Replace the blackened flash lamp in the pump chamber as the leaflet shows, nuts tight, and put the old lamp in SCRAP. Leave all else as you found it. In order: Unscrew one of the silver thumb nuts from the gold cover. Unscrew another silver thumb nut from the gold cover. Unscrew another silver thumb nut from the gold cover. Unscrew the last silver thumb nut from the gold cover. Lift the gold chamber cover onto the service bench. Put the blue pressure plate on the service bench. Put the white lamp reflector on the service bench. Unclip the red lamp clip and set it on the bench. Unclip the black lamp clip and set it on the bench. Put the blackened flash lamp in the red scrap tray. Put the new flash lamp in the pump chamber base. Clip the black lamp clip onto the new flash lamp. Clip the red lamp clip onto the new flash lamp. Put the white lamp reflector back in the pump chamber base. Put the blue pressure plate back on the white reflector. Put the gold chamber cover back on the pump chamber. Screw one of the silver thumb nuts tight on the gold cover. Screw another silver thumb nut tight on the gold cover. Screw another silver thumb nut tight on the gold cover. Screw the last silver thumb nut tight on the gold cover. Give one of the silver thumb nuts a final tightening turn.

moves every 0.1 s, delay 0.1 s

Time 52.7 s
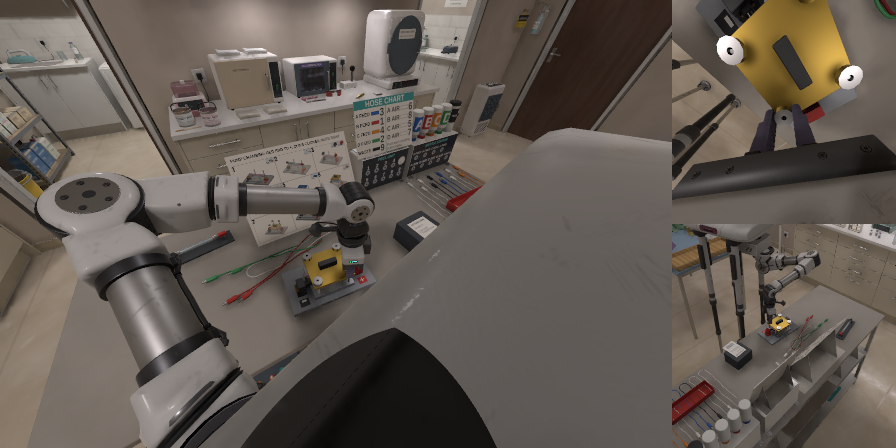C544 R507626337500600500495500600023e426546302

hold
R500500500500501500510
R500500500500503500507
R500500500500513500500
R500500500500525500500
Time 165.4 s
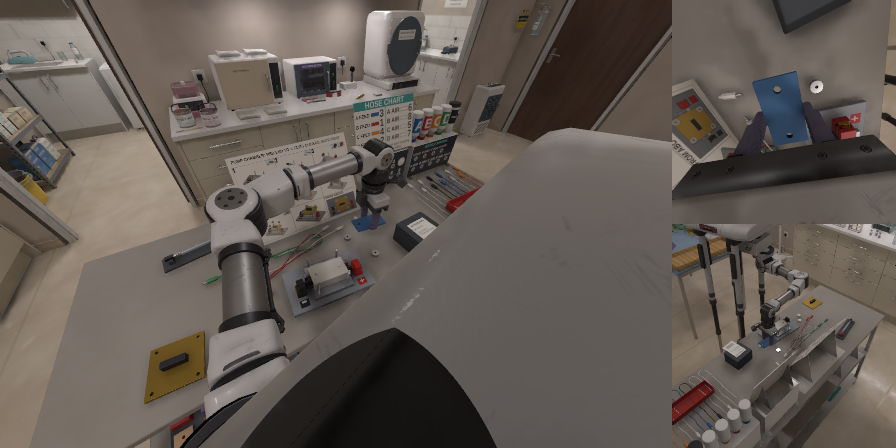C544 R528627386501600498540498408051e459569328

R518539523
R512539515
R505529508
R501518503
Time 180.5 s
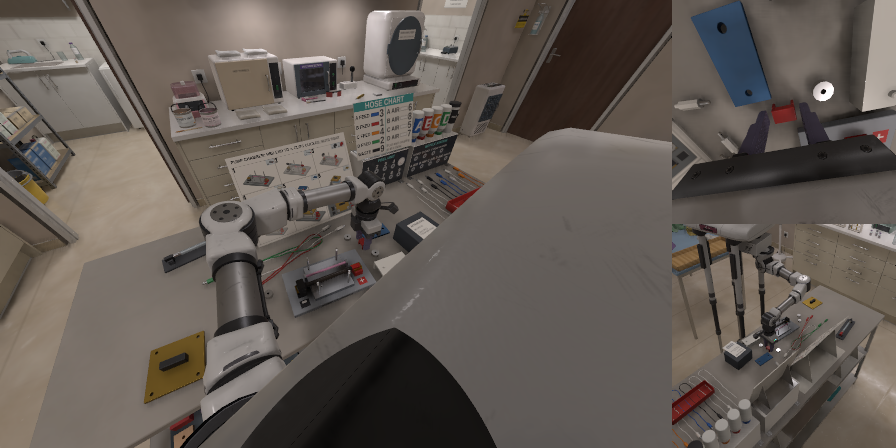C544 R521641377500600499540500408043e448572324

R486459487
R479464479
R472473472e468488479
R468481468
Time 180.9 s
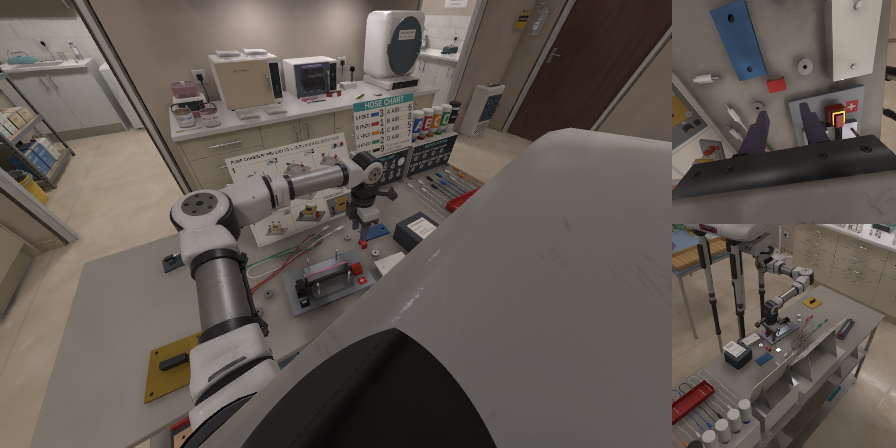C544 R514625370500600500540500408043e437564317

R465488466
R464494465
R464497465
R464499465
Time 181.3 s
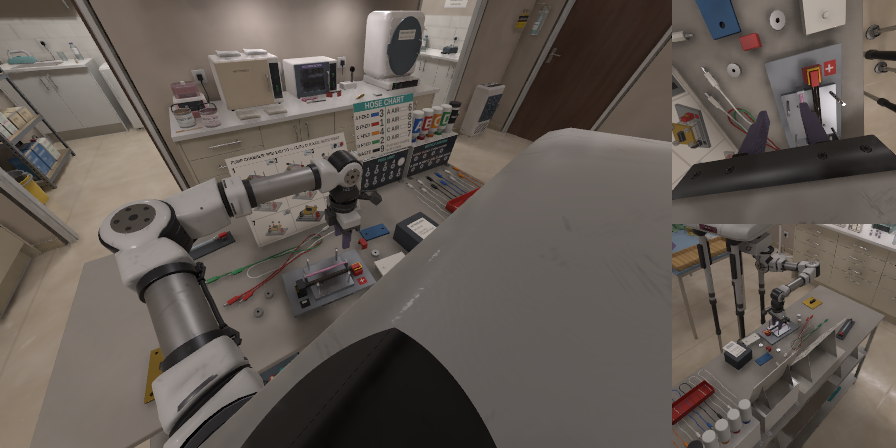C544 R497620353500600500540500408043e422561303

R464500464499499500500
R464500464
R466501467500500500500
R470501471
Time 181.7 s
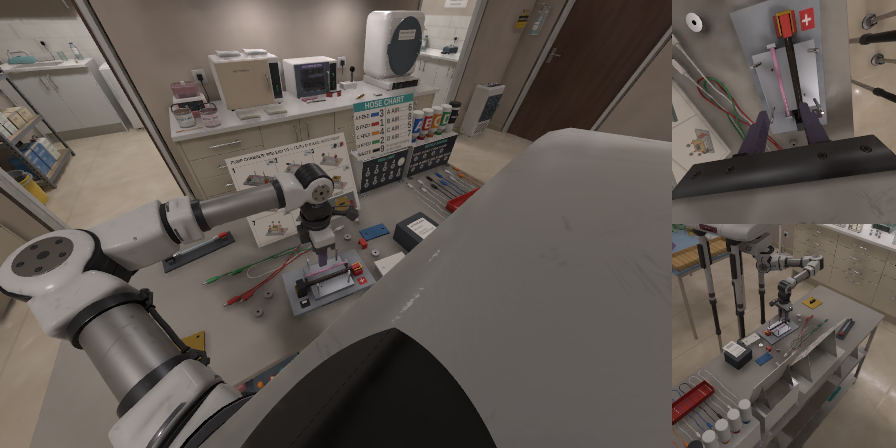C544 R483620340500600500540500409043e408561285

R477503477
R485509485
R492510493
R497505498
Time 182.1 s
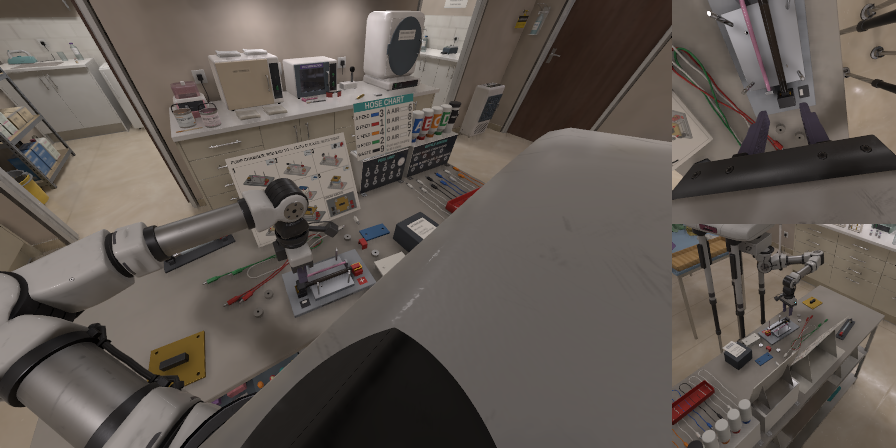C544 R475622331500600500540500408043e403563275

hold
hold
R500510499
R500520499
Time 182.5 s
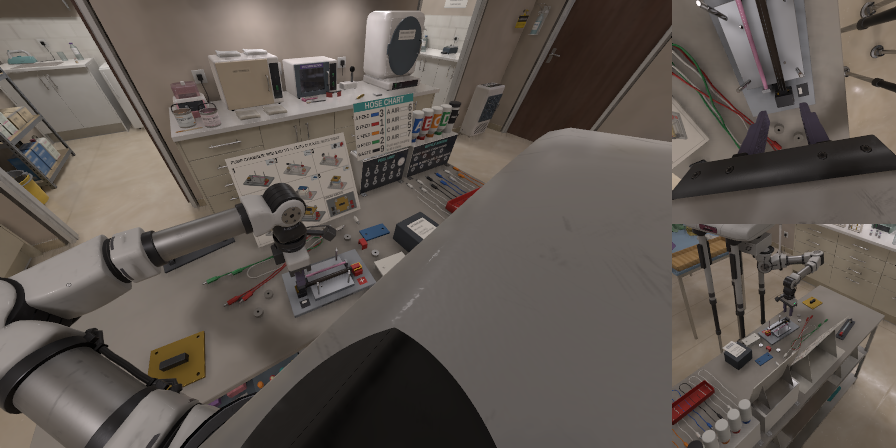C544 R474625331500600500540500408043e403564275

R500525500e499517503
R501524500e499516503
R501520499
R500513500
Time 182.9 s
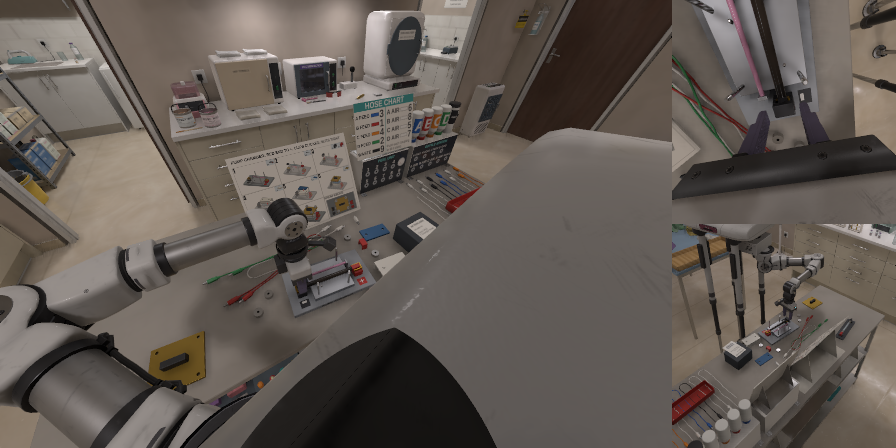C544 R474634331500600499540500408043e403570276

R500506500
hold
hold
hold
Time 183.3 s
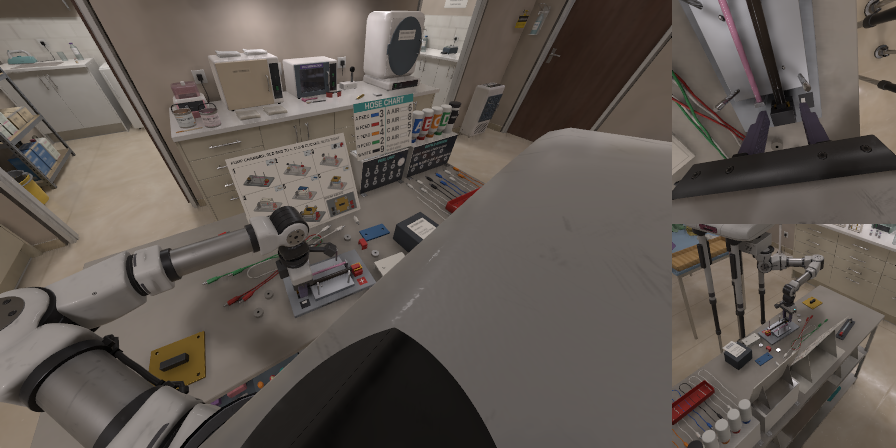C544 R474636331499600500540500408043e403571276

R500500500500500500476
hold
hold
hold
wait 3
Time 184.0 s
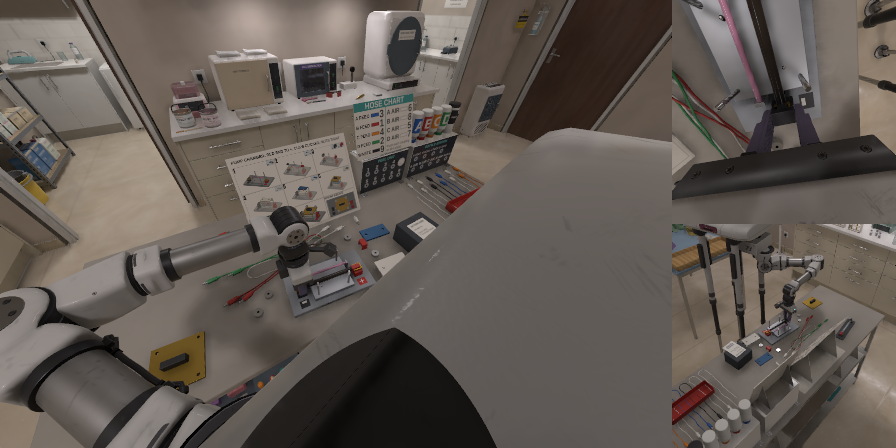C544 R474636331499600500540500408029e403571276

hold
R500497500
R500491500
R498484499
R496478497
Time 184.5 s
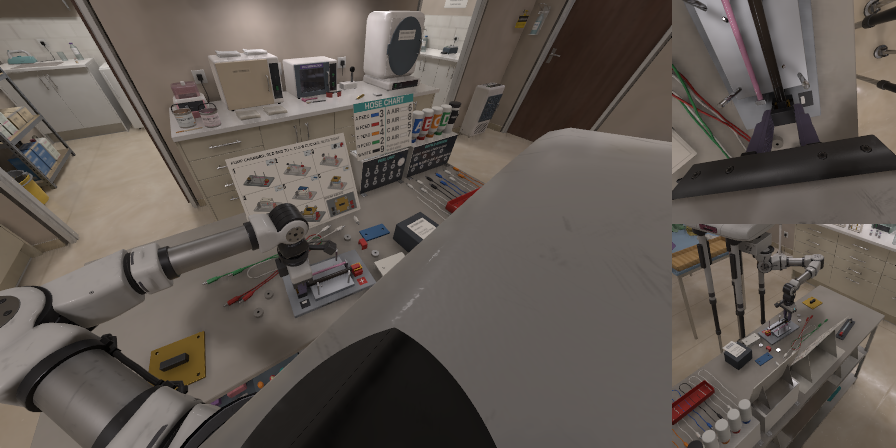C544 R474631330500600500540500408029e403569275

R488478491
R476483482
R470497476
R471515476
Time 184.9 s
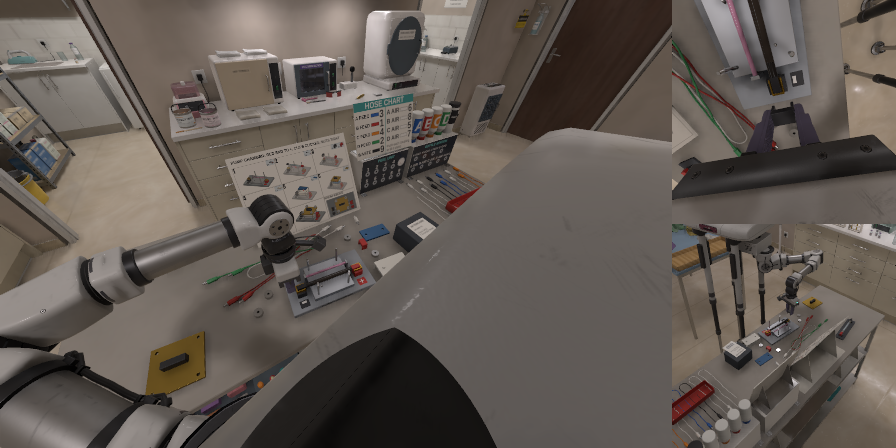C544 R464627322500600500540500408029e399566262

R479530483
R489538492
R497535498
R500525500
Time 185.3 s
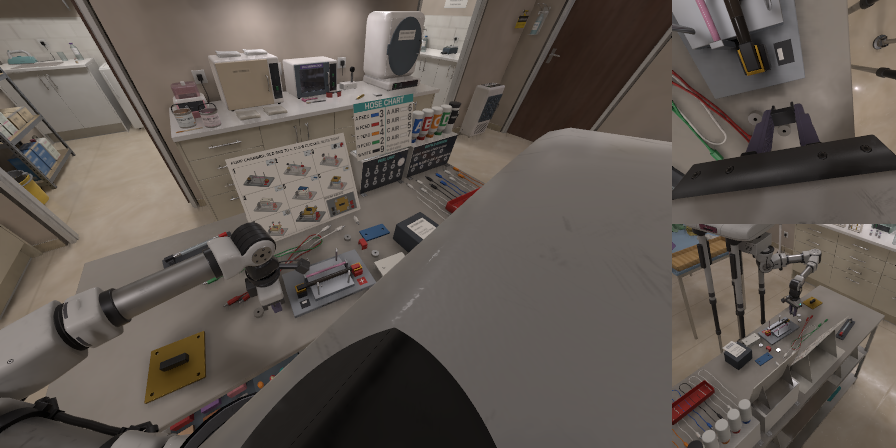C544 R459641319500600499540499408029e397573254

R500515500
R500510500
R500507500
Re500504500
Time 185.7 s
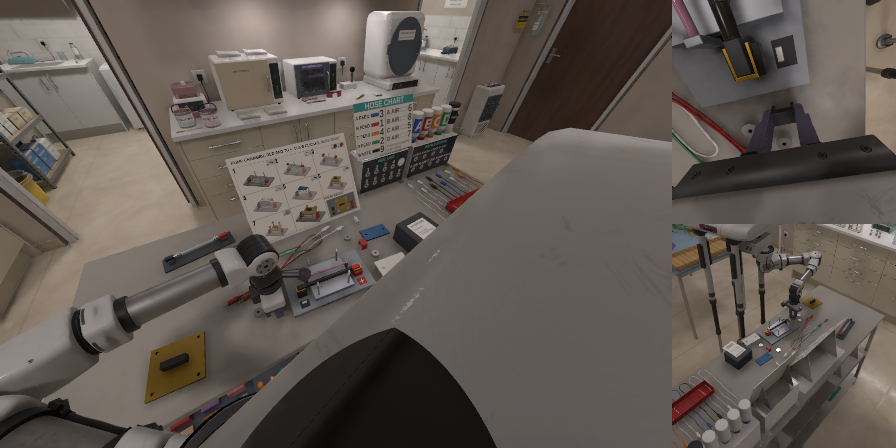C544 R459646319500600500540500408029e397575255

hold
hold
hold
R500500500
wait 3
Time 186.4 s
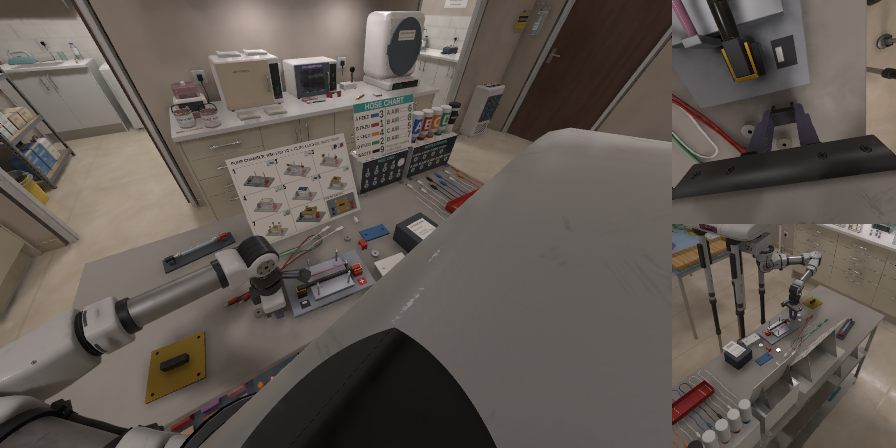C544 R459646319500600499540500408029e397576255

R500500500500500500514
hold
hold
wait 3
R500497500
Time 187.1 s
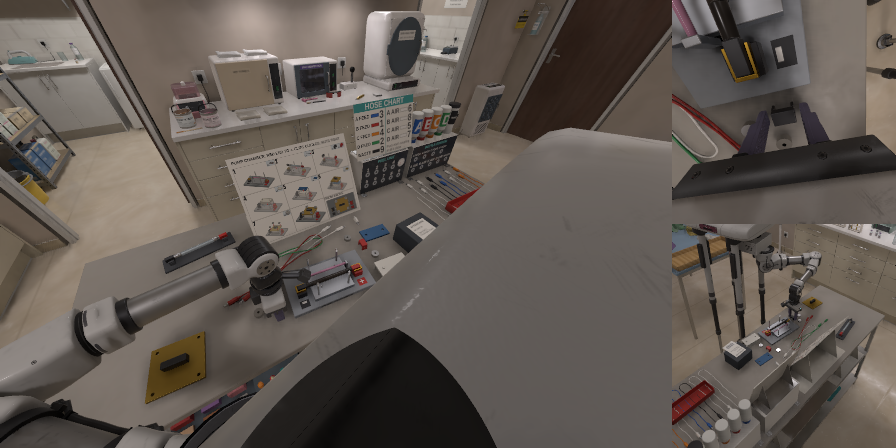C544 R459646319500600499540500408043e397576255

R500488500
R501477500
R504465502
R509458506
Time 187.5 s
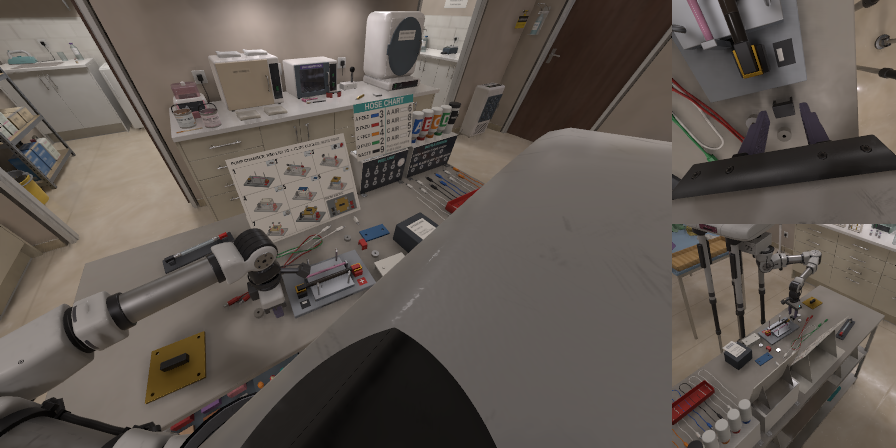C544 R460637319500600500540500408043e397571255

R518460511
R527468516
R535478521
R539488524
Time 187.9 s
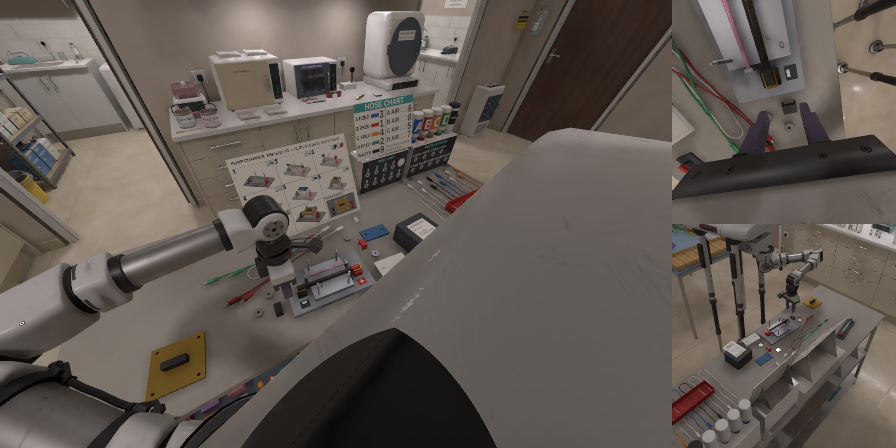C544 R473622327499600500540500408043e401563269

R541495525
R540499524
R537500521
R530503517
